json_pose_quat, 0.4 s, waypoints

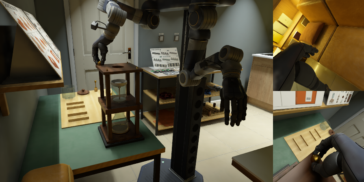R 500 -36 382, 1 -1 -100, 27 -96 1, 17, tips 15 30 124, 24 63 126, 6 63 125, -10 43 56, -22 42 51. L 223 481 237, 0 0 -100, -70 -72 0, 96, tips 15 12 123, 21 -106 124, 4 -106 125, -13 -107 122, -28 -104 102. Base. Camera 853 857 547, -51 -80 -32, -85 53 0
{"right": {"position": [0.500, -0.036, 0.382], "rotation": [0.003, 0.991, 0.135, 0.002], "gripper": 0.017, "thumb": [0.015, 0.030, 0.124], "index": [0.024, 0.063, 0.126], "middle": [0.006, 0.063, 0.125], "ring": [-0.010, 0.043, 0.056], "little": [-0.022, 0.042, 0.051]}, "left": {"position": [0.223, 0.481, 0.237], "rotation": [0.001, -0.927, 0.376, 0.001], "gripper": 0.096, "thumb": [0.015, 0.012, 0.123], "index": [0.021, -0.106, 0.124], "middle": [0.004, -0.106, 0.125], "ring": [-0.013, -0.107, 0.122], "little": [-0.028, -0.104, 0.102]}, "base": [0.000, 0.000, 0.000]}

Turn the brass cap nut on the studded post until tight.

{"right": {"position": [0.499, -0.036, 0.385], "rotation": [0.004, 0.986, 0.165, 0.002], "thumb": [0.014, 0.029, 0.124], "index": [0.024, 0.064, 0.126], "little": [-0.021, 0.041, 0.052]}, "left": {"position": [0.223, 0.482, 0.237]}}
